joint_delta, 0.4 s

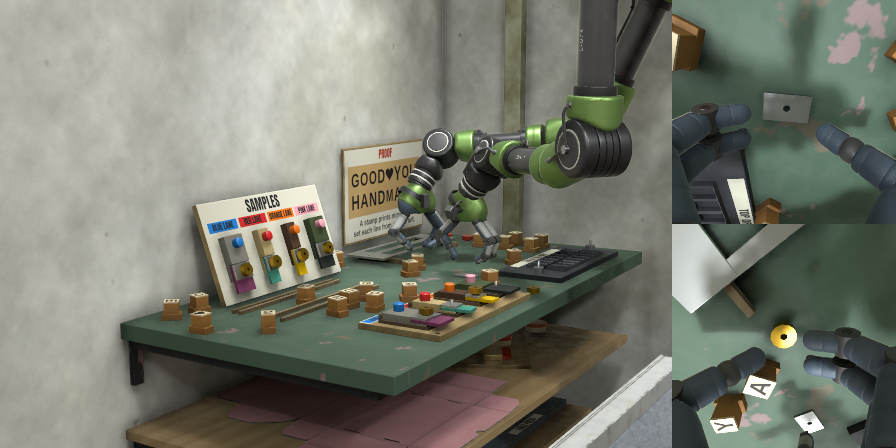R joints -15 16 70 29 -61 126, 571 -43 36, -3 -4 -100, -50 -87 5, 28, tips 0 -23 129, 12 23 131, -12 22 130. L joints -36 -7 96 -22 -56 -144, 420 12 35, -1 0 -100, 99 -12 -1, 51, tips 0 34 131, 12 -33 132, -12 -33 132. Torso joints 816. Base. Camera -493 1823 435, 56 -81 -16, -82 -57 -1

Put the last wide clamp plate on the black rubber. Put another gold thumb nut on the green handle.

R498513428513554467498t500502500i500498500m500498500 L501507439485552525498t500498499i500502499m500502499 B500500500
